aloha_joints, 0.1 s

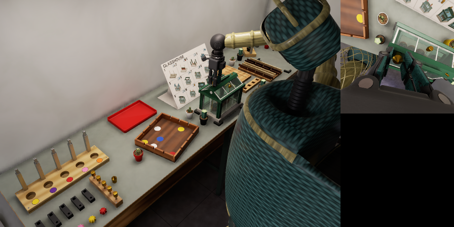R joints 110 64 62 106 -84 -79 27, 705 -407 252, 0 0 -100, 22 -98 0, 30. Torso joints 806. Base. Camera -239 676 1134, 61 -49 -62, -63 -78 0
[1.923, 1.117, 1.085, 1.849, -1.470, -1.374, 0.464, 0.27, 0.806, 0.000, 0.000, 0.000]

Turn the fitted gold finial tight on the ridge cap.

[1.913, 1.121, 1.098, 1.848, -1.475, -1.378, 0.018, 0.27, 0.805, 0.000, 0.000, 0.000]
